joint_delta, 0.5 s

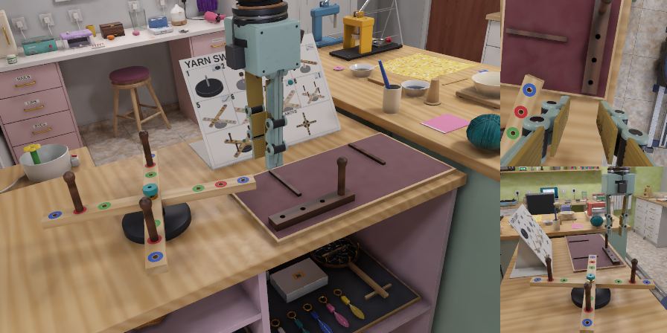R joints -12 32 113 1 35 100, 706 147 186, 1 1 -100, -100 -1 -1, 40. Torso joints 147. Camera 69 482 555, 79 -37 -49, -46 -88 -8

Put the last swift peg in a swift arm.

R601498530484475412500
